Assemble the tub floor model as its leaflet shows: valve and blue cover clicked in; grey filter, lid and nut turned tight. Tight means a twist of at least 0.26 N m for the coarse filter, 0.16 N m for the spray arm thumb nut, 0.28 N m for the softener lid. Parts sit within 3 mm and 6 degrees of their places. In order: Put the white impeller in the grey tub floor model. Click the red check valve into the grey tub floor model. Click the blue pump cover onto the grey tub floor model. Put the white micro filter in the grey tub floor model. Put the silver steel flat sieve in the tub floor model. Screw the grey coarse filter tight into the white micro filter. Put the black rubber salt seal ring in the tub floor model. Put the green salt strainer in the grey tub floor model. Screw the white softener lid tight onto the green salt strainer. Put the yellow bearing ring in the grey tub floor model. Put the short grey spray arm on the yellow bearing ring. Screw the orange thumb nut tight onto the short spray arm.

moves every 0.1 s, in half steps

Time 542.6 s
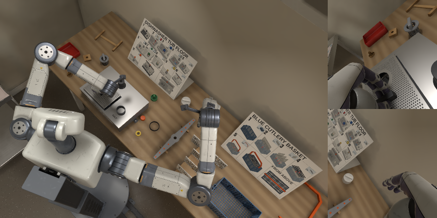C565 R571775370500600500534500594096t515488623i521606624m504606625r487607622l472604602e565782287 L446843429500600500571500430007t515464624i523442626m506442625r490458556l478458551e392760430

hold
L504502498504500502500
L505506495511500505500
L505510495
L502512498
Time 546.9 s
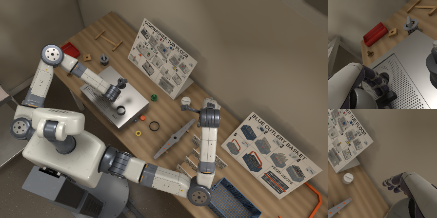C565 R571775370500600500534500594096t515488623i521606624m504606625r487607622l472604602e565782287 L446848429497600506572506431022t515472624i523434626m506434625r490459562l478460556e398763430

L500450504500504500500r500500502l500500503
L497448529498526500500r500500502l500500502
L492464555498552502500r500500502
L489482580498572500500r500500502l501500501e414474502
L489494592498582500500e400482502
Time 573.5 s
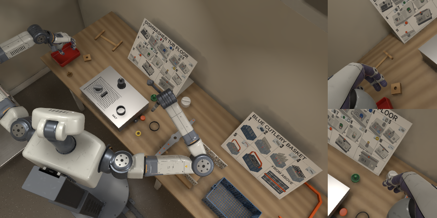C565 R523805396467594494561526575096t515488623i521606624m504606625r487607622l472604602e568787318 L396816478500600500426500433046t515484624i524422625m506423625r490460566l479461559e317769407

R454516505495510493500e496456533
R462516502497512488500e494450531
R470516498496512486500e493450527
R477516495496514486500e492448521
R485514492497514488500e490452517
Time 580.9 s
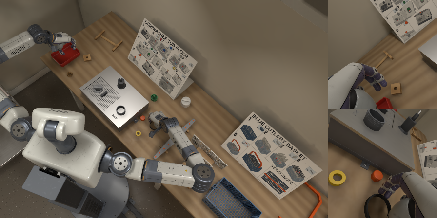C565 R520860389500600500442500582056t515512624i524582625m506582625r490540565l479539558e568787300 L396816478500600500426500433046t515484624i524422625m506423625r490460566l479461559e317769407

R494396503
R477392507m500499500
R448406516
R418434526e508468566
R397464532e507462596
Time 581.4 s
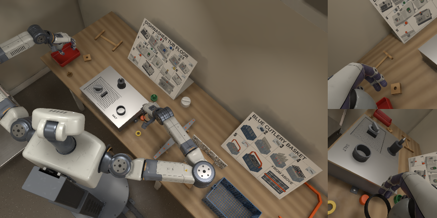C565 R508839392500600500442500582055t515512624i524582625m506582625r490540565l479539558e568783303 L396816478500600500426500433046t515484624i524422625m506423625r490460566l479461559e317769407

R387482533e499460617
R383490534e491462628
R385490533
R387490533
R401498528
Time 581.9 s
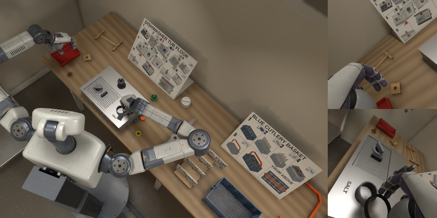C565 R479836401501600499442501581055t515512624i524582625m506582625r490540565l479539558e564774335 L396816478500600500426500433046t515484624i524422625m506423625r490460566l479461559e317769407

R426512521
R457518511500500502500
R482510504
R496502500
hold
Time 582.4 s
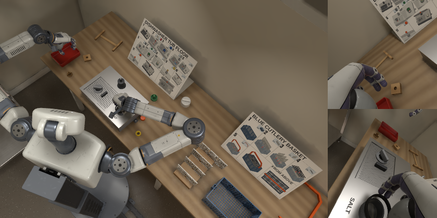C565 R471838403500600499442500581055t515512624i524582625m506582625r490540565l479539558e560774348 L396816478500600500426500433046t515484624i524422625m506423625r490460566l479461559e317769407

hold
R504504498511500507500
R505508493518500512500
R507510491515500510500e516522466
R503510494e508508485
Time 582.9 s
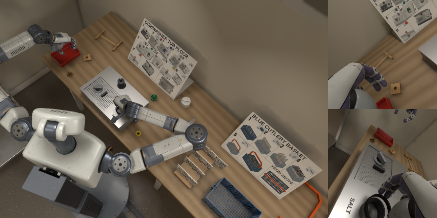C565 R472839402494599509442489581055t515512624i524582625m506582625r490540565l479539558e562778343 L396816478500600500426500433046t515484624i524422625m506423625r490460566l479461559e317769407

R500508500
R498508502
R500504504498500498500
R503502506496500498500
R501502506496500498500
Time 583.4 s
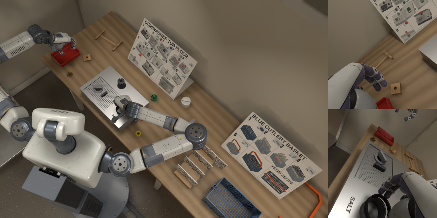C565 R472841403494600507442491581055t515512624i524582625m506582625r490540565l479539558e562778343 L396816478500600500426500433046t515484624i524422625m506423625r490460566l479461559e317769407

R497502506496500496500
R493502505496500496500
R492500503496500496500
R494502499r500500501l500500501
R496502496498500496500t500501500
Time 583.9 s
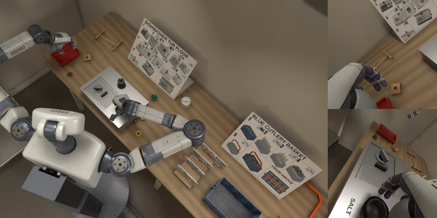C565 R471841403497600504442495581055t515511624i524582625m506581625r490540565l479539559e561777347 L396816478500600500426500433046t515484624i524422625m506423625r490460566l479461559e317769407

R497502494496500496500l500500501
R500502496496500496500
R504502500496500498500m500501500
R506502501496500498500
R506502503498500498500
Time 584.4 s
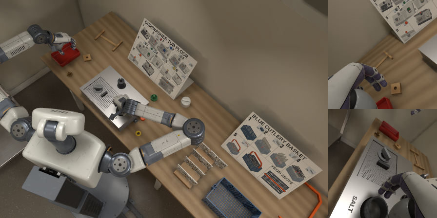C565 R472842402499600500442500581055t515512624i524582625m506582625r490540566l479539559e560776348 L396816478500600500426500433046t515484624i524422625m506423625r490460566l479461559e317769407

R505502505
R500504504
R496508502
R496512500
R496516498
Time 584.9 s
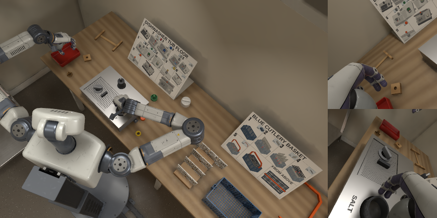C565 R471844403500600500442500581055t515512624i524582625m506582625r490540566l479539559e560776349 L396816478500600500426500433046t515484624i524422625m506423625r490460566l479461559e317769407

R498518498
R500518498
R500514500
R500512500
R500508500
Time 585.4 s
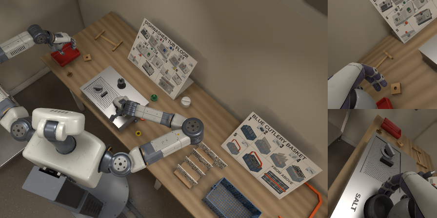C565 R471847403500600500442500581055t515512624i524582625m506582625r490540566l479539559e559779350 L396816478500600500426500433046t515484624i524422625m506423625r490460566l479461559e317769407

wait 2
Rt500494500i500506500m500505500
Rt500492500
Rt500494500m500504500
Rt500498500
R500498500
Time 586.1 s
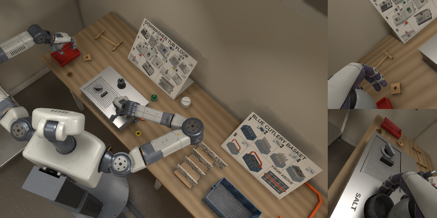C565 R471848403500600500442500581067t515505624i524587625m506587625r490540566l479539559e559779350 L396816478500600500426500433046t515484624i524422625m506423625r490460566l479461559e317769407

R500482500t500501500
R500466500
R500458500
R500462500
R500478500
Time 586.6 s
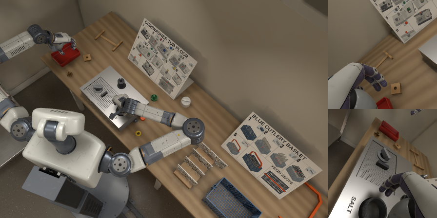C565 R471840403500600500442500581067t515506624i524587625m506587625r490540566l479539559e560775348 L396816478500600500426500433046t515484624i524422625m506423625r490460566l479461559e317769407

R500492500
hold
hold
R522492516t500512500i500488500m500488500e503488488
R548486533
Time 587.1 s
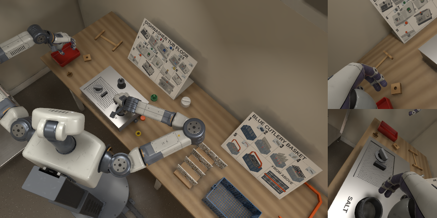C565 R474838405500600500442500581054t515512625i524580626m506581626r490540566l479539559e560774348 L396816478500600500426500433046t515484624i524422625m506423625r490460566l479461559e317769407

R580488551t500511500i500489500m500488500
R600496563t500510500i500489500m500489500
R611500572t500509500i500495500m500494500
R616502577t500503500i500494500m500495500
R616502577t500504500i500497500e503512494
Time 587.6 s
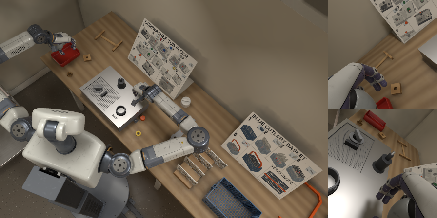C565 R499838422499600500442500581029t515524625i524568626m506568626r490540566l479539559e564775339 L396816478500600500426500433046t515484624i524422625m506423625r490460566l479461559e317769407

R613508573t500504499i500496499m500496499e500516504
R596534561t500503500i500499500m500499500e498522514
R576562550
R544572529i500501500
R520566514
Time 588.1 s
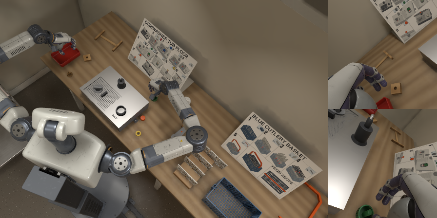C565 R518849434499600499442500581024t515527625i524566625m506566626r490540566l479539559e563782341 L396816478500600500426500433046t515484624i524422625m506423625r490460566l479461559e317769407

R502540504
R500514500
hold
hold
hold
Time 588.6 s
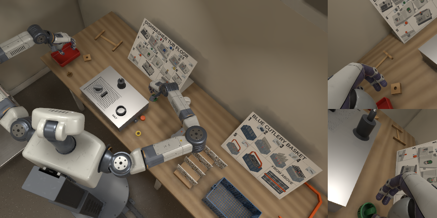C565 R519852435500600500442500581025t515527625i524567625m506566626r490540566l479539559e563784342 L396816478500600500426500433046t515484624i524422625m506423625r490460566l479461559e317769407

R500518500
R500534500
R500542500
R500534500
R500522500
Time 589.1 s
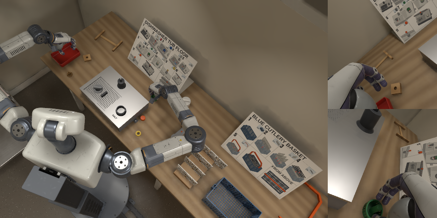C565 R519860435500600500442500581025t515527625i524567625m506566626r490540566l479539559e563787343 L396816478500600500426500433046t515484624i524422625m506423625r490460566l479461559e317769407

R500508500
hold
hold
Rt500506500i500496501m500494500
hold
Rt500506500i500494500m500494500
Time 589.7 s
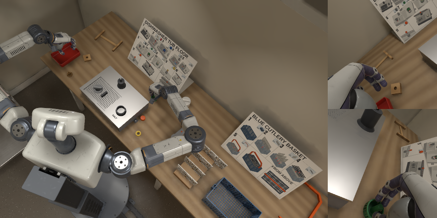C565 R519861435500600500442500581015t515532625i524563626m506561626r490540566l479539559e563788343 L396816478500600500426500433046t515484624i524422625m506423625r490460566l479461559e317769407

Rt500505499i500493499m500494499
Rt500505500i500493500m500494500
Rt500504500i500494500m500495500
Rt500499500i500494500m500499500
Rt500503499i500498499m500498499
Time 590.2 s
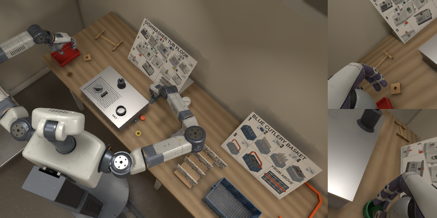C565 R519860435500600500442500581006t515535625i524554626m506556626r490540566l479539559e563787343 L396816478500600500426500433046t515484624i524422625m506423625r490460566l479461559e317769407

Rt501508498i499497499m500496498r500500499l500500499
Rt501511497r500500497l500500497
Ri499497499m500496498l501500497
Ri499495498m500495498r500500497
R500484500r500500497l501501498e502486500
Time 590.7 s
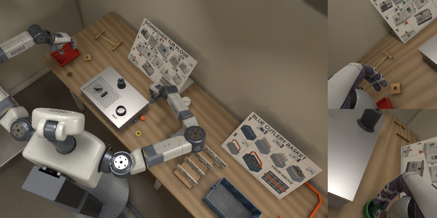C565 R519860435500600500442500581003t515537624i524555626m506556626r491540562l479539556e563788343 L396816478500600500426500433046t515484624i524422625m506423625r490460566l479461559e317769407

R500454500l500500498e501472494
R496418498r500500497l500500498
R491392493l500500498
R470390481
R439414459r499501498l500501498
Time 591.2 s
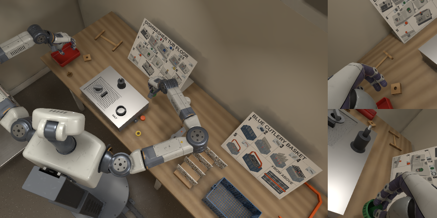C565 R515839432500600500442500581003t515537624i524555626m507556626r491540559l479540553e564779340 L396816478500600500426500433046t515484624i524422625m506423625r490460566l479461559e317769407

R408444440e500456484
R395468430t501510497m499494497l500501499e499464490
R389480426t501511496i499495498r500501499l500501499e496472500
R389486424t501512496i499494498m499493497e491478511
R391486426r500502499l500501499e486474522
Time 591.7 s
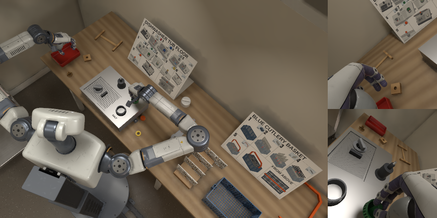C565 R488831414500600500442500581002t516538624i525555626m506555625r490541557l478541551e563771338 L396816478500600500426500433046t515484624i524422625m506423625r490460566l479461559e317769407

R397486431
R413494444
R435510459
R463516476
Rt500510497i498495498m500495498
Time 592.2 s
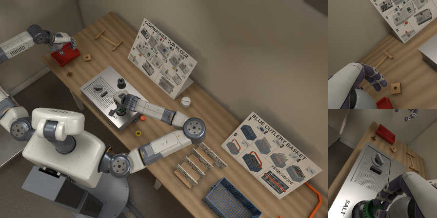C565 R472832403500600500442500581002t516538624i525554626m505554625r490543556l478542551e559768346 L396816478500600500426500433046t515484624i524422625m506423625r490460566l479461559e317769407

R498502496t500508497i498496498m501496498
Rt500508498
R500500500
R500502502
R500514500504500500500
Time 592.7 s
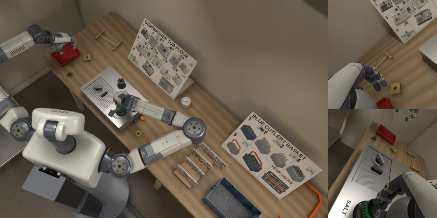C565 R472832403500600500442500581003t515537625i524555625m507555626r490543556l478542551e559768346 L396816478500600500426500433046t515484624i524422625m506423625r490460566l479461559e317769407

R500526498508500499500
R500534496
R500536498
R498536498
R496530500t501511496m499495498e499512508
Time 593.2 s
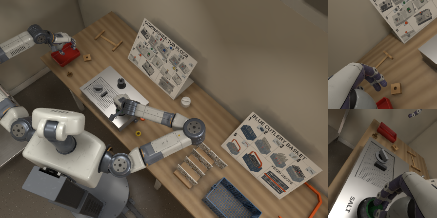C565 R472840403500600503442497581003t515537625i524554625m507555625r490543556l478542551e560774347 L396816478500600500426500433046t515484624i524422625m506423625r490460566l479461559e317769407

R498518498m499494498
R500506498
Rt502511496m500494497
R500500500t502512496i499495498
hold
Rt501506498i499497499m500497498
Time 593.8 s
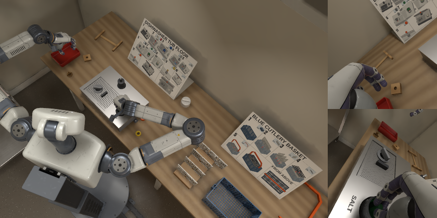C565 R472842403500600503442497581002t515538624i524554625m506555625r490543556l478542551e560774348 L396816478500600500426500433046t515484624i524422625m506423625r490460566l479461559e317769407

Rt499500500i499500500m500500501
Rt500498500i500502500m500502500
Rt500496500i500504500m500504500
Rt500490500i501511500m500512500r500499502l500499501
Rt500479500i499523499m500524499r500499504l501497503
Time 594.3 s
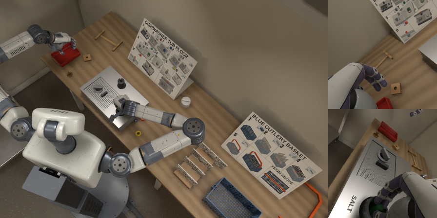C565 R471842403500600503442497581014t515532624i524560625m506561626r490542557l478542551e560774348 L396816478500600500426500433046t515484624i524422625m506423625r490460566l479461559e317769407

Rt500470500i500530500m500529500l500499504
Rt500467500i500525500m500522500r500499506l500499503
Ri500512500m500510500l500501504
R502500500502500500500t500495499i500503500r500499505l501499504
R500500500t500503500r500500502l501499504
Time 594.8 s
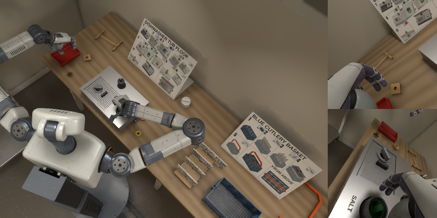C565 R472842402500600504442497581077t515499624i524591625m506590625r490540564l478540557e560774348 L396816478500600500426500433046t515484624i524422625m506423625r490460566l479461559e317769407

Rt500504500r500500502
R500486502t500503500
R504460502
R529454509500504500500
R571474518498508500500
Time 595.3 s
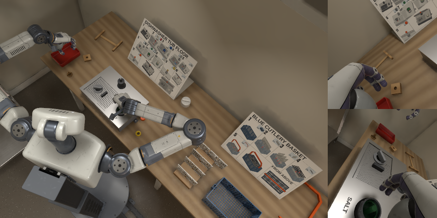C565 R473836403500600504443497582072t515503624i524591625m506590625r490540566l479539560e561771345 L396816478500600500426500433046t515484624i524422625m506423625r490460566l479461559e317769407

R606498528498510500500
R623506532498512500500e527510418
R625508534498514500500
R625508536498514500500
R625508534498512500500
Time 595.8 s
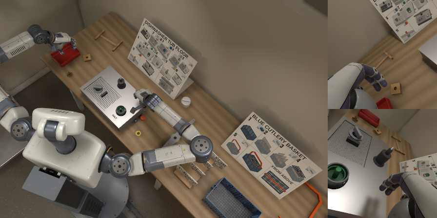C565 R502837411500600502451498587072t515503624i524591625m506590625r490540566l479539560e566774327 L396816478500600500426500433046t515484624i524422625m506423625r490460566l479461559e317769407

R627508534498512500500
R627508534498514500500
R627508536500514498500e502506484
R625506536500514498500e501500492
R625504534500514498500
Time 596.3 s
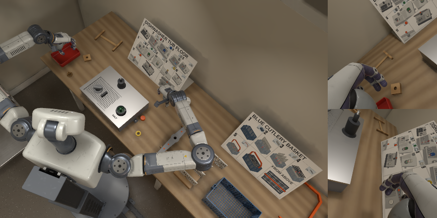C565 R534838420500600501462499592072t515503624i524591625m506590625r490540566l479539560e568777320 L396816478500600500426500433046t515484624i524422625m506423625r490460566l479461559e317769407

R627508534498514500500
R627508536498512500500
R615522533498512500500
R594542525500510498500
R562560517500508498500
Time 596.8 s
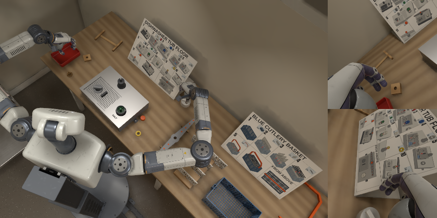C565 R563843428499600500472500596072t515503624i524591625m506590625r490540566l479539560e567781325 L396816478500600500426500433046t515484624i524422625m506423625r490460566l479461559e317769407

R531564508e498518518
R508548503e497508510
R500522500
R498506498
hold
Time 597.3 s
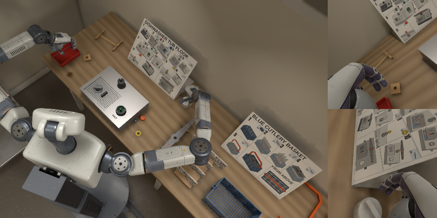C565 R567853429500600500473500596072t515503624i524591625m506590625r490540566l479539560e567784328 L396816478500600500426500433046t515484624i524422625m506423625r490460566l479461559e317769407

hold
R498516500
R498532500
R498538502
R500534502
